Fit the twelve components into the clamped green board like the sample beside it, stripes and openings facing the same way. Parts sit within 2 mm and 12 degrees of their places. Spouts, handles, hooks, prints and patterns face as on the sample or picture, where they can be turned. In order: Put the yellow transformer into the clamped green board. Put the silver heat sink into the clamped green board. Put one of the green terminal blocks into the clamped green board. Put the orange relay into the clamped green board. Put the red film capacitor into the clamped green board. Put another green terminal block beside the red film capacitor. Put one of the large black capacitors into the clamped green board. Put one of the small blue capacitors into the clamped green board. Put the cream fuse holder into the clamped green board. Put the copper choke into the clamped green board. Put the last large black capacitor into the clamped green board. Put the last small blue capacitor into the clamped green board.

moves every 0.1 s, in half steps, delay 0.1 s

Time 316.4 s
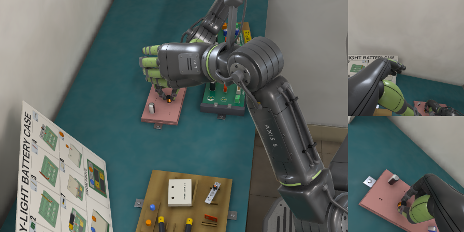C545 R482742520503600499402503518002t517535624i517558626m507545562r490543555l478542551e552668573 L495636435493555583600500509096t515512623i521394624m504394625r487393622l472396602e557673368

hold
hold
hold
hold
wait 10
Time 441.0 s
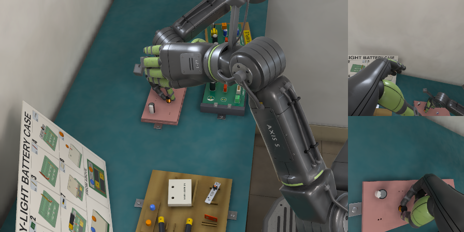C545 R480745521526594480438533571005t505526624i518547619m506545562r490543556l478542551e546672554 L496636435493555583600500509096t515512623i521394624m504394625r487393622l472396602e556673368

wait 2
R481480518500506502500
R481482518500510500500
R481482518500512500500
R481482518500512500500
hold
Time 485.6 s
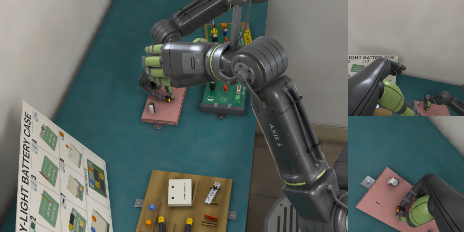C545 R478745521538592493409539516008t515521626i518544621m507545563r490543556l478542551e547675557 L497636435493555583600500509096t515512623i521394624m504394625r487393622l472396602e556673368

hold
R472482514
R472482514498502501500
hold
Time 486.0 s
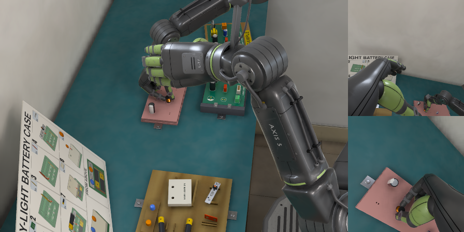C545 R478745521538592493409539516008t515521626i518544621m507545563r490543556l478542551e547675557 L497636435493555584600500509096t515512623i521394624m504394625r487393622l472396602e556673368

hold
hold
hold
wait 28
R472482512500502502500
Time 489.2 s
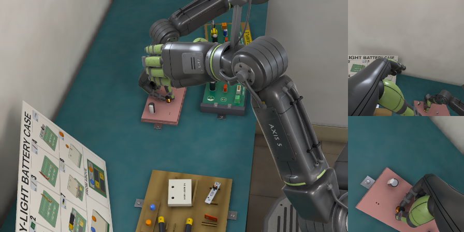C545 R478745521539592492410540516009t515520626i518543621m507545563r490543556l478542551e547675556 L497636435493555583600500509096t515512623i521394624m504394625r487393622l472396602e556673368

hold
hold
hold
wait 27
R472482514500502502500
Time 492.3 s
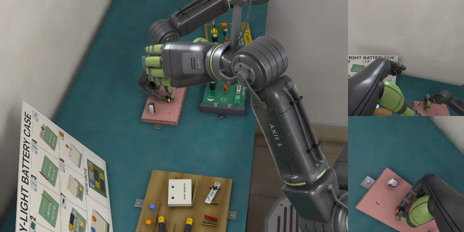C545 R478745521539592492410540516009t515520626i518543621m507545563r490543556l478542551e547675556 L497636435493555583600500509096t515512623i521394624m504394625r487393622l472396602e556673368

R470482513
R470482513500502502500
hold
hold
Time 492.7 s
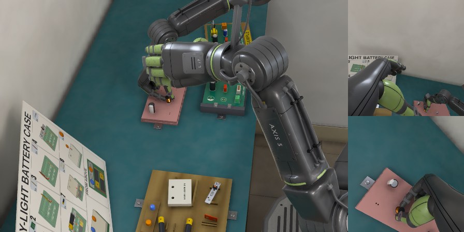C545 R478745521540591492410541516009t515519626i519542620m507545563r490543556l478542551e547675555 L497636435493555584600500509096t515512623i521394624m504394625r487393622l472396602e556673368

R470482513
hold
R469482515500502502500
Ri505479484
hold
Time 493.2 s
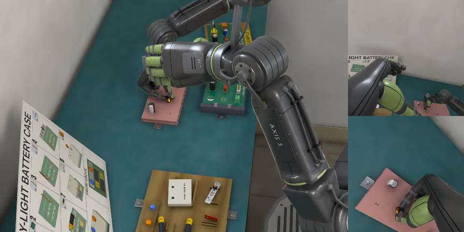C545 R477745521540591492410541516010t515518626i519541620m507545563r490543556l478542551e547675554 L497636435493555583600500509096t515512623i521394624m504394625r487393622l472396602e556673368

hold
hold
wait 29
R469482515
hold
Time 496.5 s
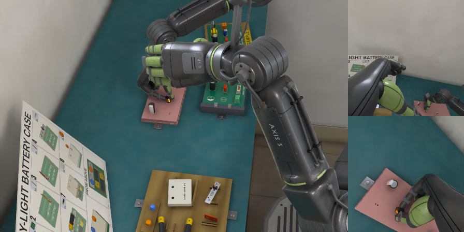C545 R477745521541591492410541516010t515518626i519540620m507545563r490543556l478542551e547675554 L497636435493555584600500509096t515512623i521394624m504394625r487393622l472396602e556673368

hold
hold
hold
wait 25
R472482514500502502500
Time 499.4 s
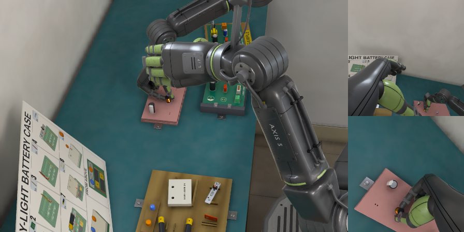C545 R477745521541591492410541516010t515517626i519540619m507545563r490543556l478542551e547676553 L497636435493555584600500509096t515512623i521394624m504394625r487393622l472396602e556673368

hold
R471484516500502502500
hold
R472482514500502502500
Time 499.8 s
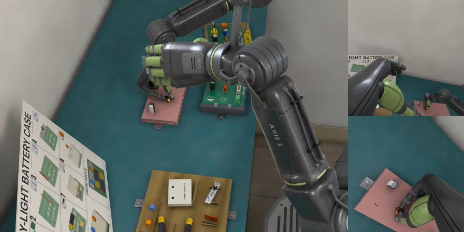C545 R477745521541591492411542516010t515517626i519539619m507545563r490543556l478542551e547676553 L497636435493555584600500509096t515512623i521394624m504394625r487393622l472396602e556673368

hold
hold
hold
hold
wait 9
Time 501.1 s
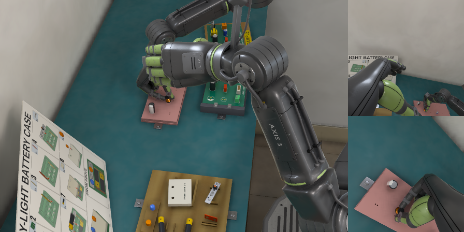C545 R477745521542591492411542516010t515517626i519539619m507545563r490543556l478542551e546676552 L497636435493555584600500509096t515512623i521394624m504394625r487393622l472396602e556673368

hold
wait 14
R471484516500502502500
hold
R471484516500502500500i504481486
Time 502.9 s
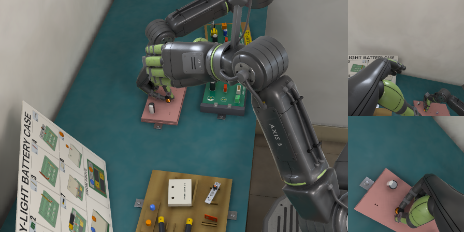C545 R477745521542590492411543516010t515517626i519539619m507545563r490543556l478542551e546676552 L497636435493555584600500509096t515512623i521394624m504394625r487393622l472396602e556673368

hold
hold
hold
hold
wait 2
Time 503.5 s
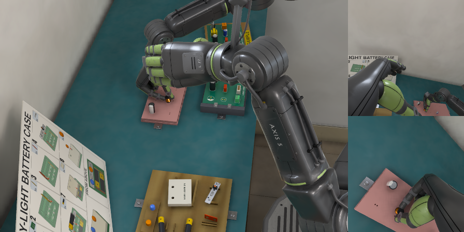C545 R477745521543590492412544516010t515516626i519539619m507545563r490543556l478542551e546676550 L497636435493555583600500509096t515512623i521394624m504394625r487393622l472396602e556673368

hold
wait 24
R471484516500502502500
hold
R473482516i504482486
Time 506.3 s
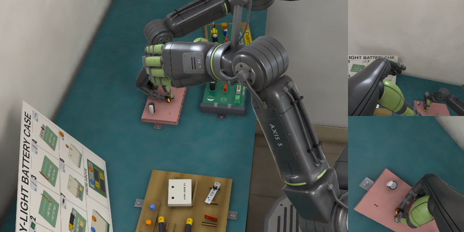C545 R477746521544590492412544516011t515516626i519538619m507545563r490543556l478542551e546676550 L497636435493555584600500509096t515512623i521394624m504394625r487393622l472396602e556673368

hold
hold
hold
hold
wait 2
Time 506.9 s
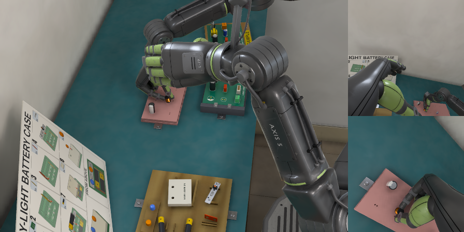C545 R477745521544590492412544516010t515516626i519538619m507545563r490543556l478542551e546676550 L497636435493555584600500509096t515512623i521394624m504394625r487393622l472396602e556673368

hold
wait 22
R473482516500502502500
hold
R471482516500502500500
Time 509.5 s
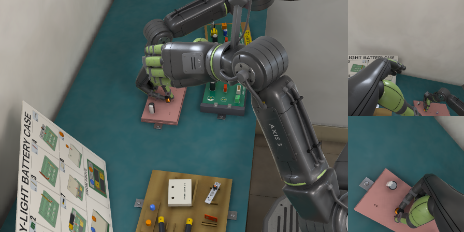C545 R477745521544590492412545516010t515516626i519538619m507545563r490543556l478542551e546676549 L497636435493555584600500509096t515512623i521394624m504394625r487393622l472396602e556673368

hold
hold
hold
hold
hold
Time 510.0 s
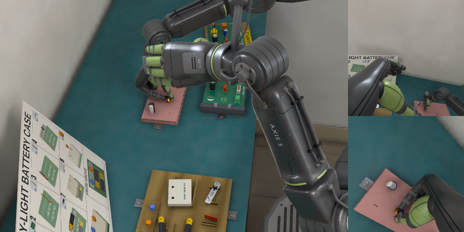C545 R477746521545589492412546516011t515515626i519538618m507545563r490543556l478542551e546676547 L497636435493555583600500509096t515512623i521394624m504394625r487393622l472396602e556673368

hold
hold
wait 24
R473482516498504501500
hold
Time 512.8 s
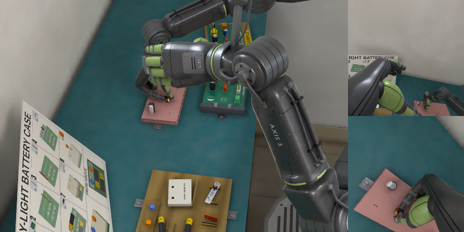C545 R476746521545589492413546516011t515515626i519538618m507545563r490543556l478542551e546676547 L497636435493555584600500509096t515512623i521394624m504394625r487393622l472396602e556673368

R476482515500502502500
hold
hold
hold
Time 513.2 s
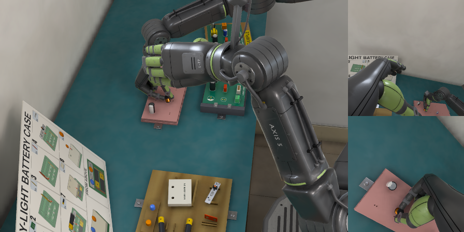C545 R476746521546588491413547516011t515516626i519538618m507545563r490543556l478542551e546677546 L497636435493555584600500509096t515512623i521394624m504394625r487393622l472396602e556673368

hold
hold
hold
hold
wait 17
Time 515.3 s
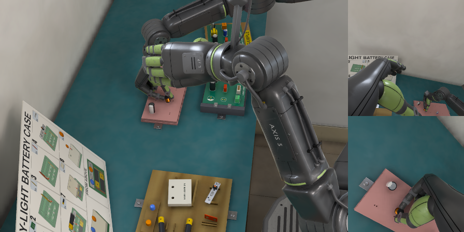C545 R476746521546588491413547516011t515516626i519538618m507545563r490543556l478542551e546676546 L497636435493555584600500509096t515512623i521394624m504394625r487393622l472396602e556673368

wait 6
R474482514500502502500
R473482516
R473482516500502502500
hold
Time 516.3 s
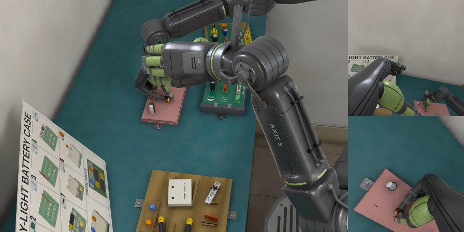C545 R476746521546588491413547515011t515515626i519537618m507545563r490543556l478542551e546677545 L497635435493555584600500509096t515512623i521394624m504394625r487393622l472396602e556673368

Ri504484487
hold
hold
hold
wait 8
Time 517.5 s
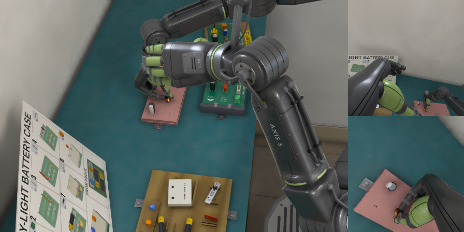C545 R476746521547588491413547515011t515514626i520536617m507545563r490543556l478542551e546677543 L497636435493555584600500509096t515512623i521394624m504394625r487393622l472396602e556673368

hold
hold
hold
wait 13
R478480515
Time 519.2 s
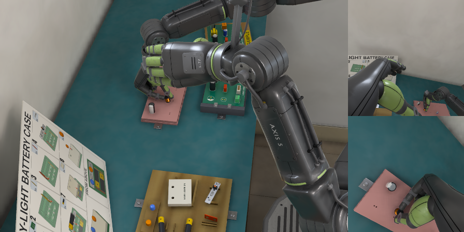C545 R476746521547588491413547515011t515514626i520536617m507545563r490543556l478542551e546677543 L497636435493555584600500509096t515512623i521394624m504394625r487393622l472396602e556673368

R478480515500502502500
R478482515500502500500
hold
R480480516
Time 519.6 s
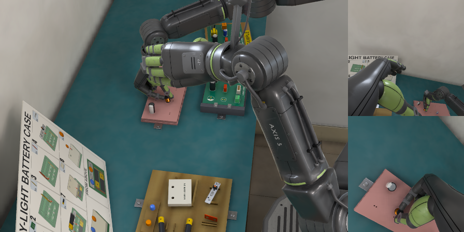C545 R476746521548587491414548515011t515514626i520536617m507545563r490543556l478542551e546677542 L497636435493555583600500509096t515512623i521394624m504394625r487393622l472396602e556673368

R480480516500502502500
hold
hold
hold
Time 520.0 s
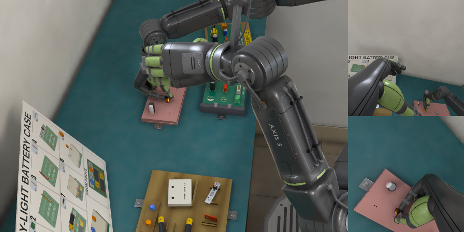C545 R476746521548587491414549515011t515515626i520536617m507545563r490543556l478542551e546677541 L497636435493555583600500509096t515512623i521394624m504394625r487393622l472396602e556673368

hold
hold
hold
hold
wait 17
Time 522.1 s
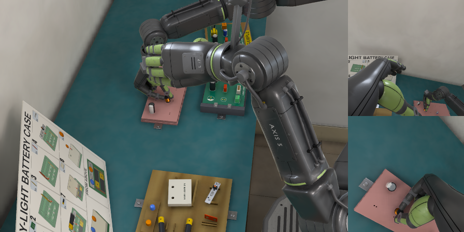C545 R476746521548587491414549515011t515515626i520537617m507545563r490543556l478542551e546677541 L497636435493555584600500509096t515512623i521394624m504394625r487393622l472396602e556673368

hold
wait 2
R484480515
R489480512
R493482511
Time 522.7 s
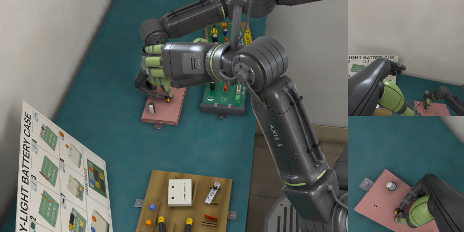C545 R476746521548587491414548515011t515515626i520537618m507545563r490543556l478542551e546677543 L497636435493555584600500509096t515512623i521394624m504394625r487393622l472396602e556673368

R496482509
hold
hold
hold
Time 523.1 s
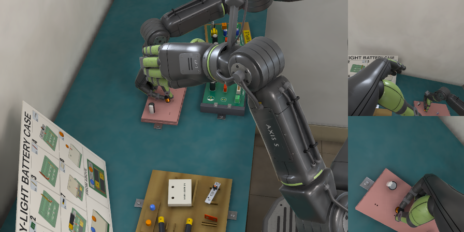C545 R477745521547588491414548516009t515518626i519540619m507545563r490543556l478542551e546676548 L496636435493555583600500509096t515512623i521394624m504394625r487393622l472396602e556673368

R494484509
R496484507
R498484508
R498486508
R498486508
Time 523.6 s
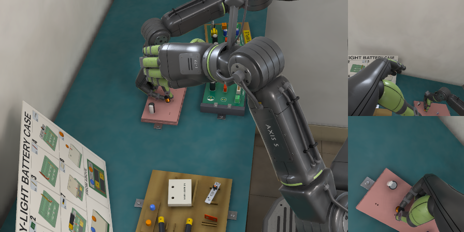C545 R477745521547588490414548516008t514520626i519542620m507545563r490543556l478542551e546676550 L495636435493555583600500509096t515512623i521394624m504394625r487393622l472396602e556673368

Rt506553476i505478484
hold
hold
R499488506
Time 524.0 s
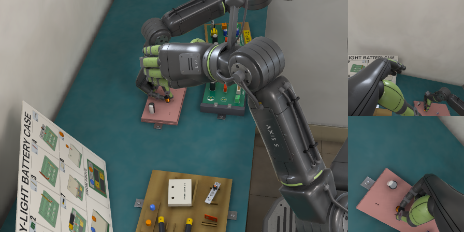C545 R477745521547588490414548516008t514521626i519543620m507545563r490543556l478542551e546676551 L496636435493555583600500509096t515512623i521394624m504394625r487393622l472396602e557673368

hold
R501488504
hold
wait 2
R501492504t503528493i503487493
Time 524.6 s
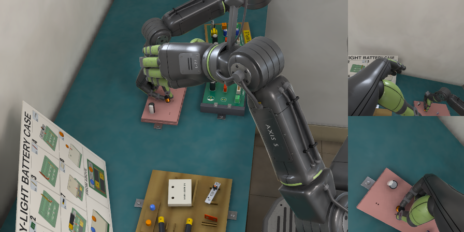C545 R477745521547588490414548516007t514522626i518543620m507545563r490543556l478542551e546675551 L495636435493555583600500509096t515512623i521394624m504394625r487393622l472396602e557673368

R503496503500500500500t501500500i500499500
R503498503501500502500t500498500i500502500
R508496502502500507500t500497499i499504500
R514496501502500515500t500496498i498515502m500500502r500499502l500499501e505488545
R518494500504500524500t501501498i497522504m500497504r500497504l501497503
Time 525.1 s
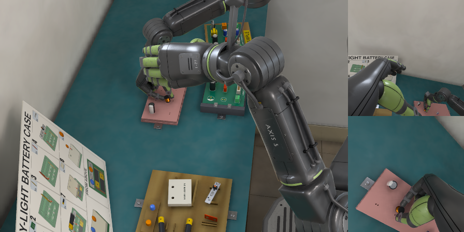C545 R477744521544589491412545517011t514518626i518545620m507545563r490543556l478542551e547675554 L495636435493555583600500509096t515512623i521394624m504394625r487393622l472396602e557673368

R521494499505500528500t501505499i497523504m500499507r500499505l500499504
R519494497503500528500t501507500i498513503m500500504r500499503l501498504
R513498497501500521500t501506500i499511503m500500503r500501504l501499506
R509500498501500513500i499509502m500500502l501499504
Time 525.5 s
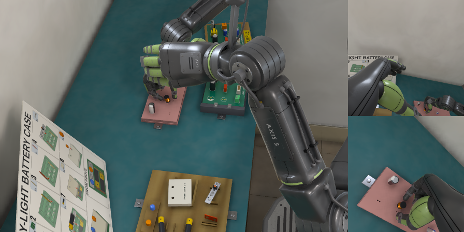C545 R480743521526596494405527518017t515521624i516564624m507543569r490541560l478540555e549671566 L496636435493555583600500509096t515512623i521394624m504394625r487393622l472396602e556673368

Rt500502500i499508502r500500503l500500503
Ri499508502m499500502r500500502
Rt500501500m499500502l500500501
Ri499508502m500500502r500499501
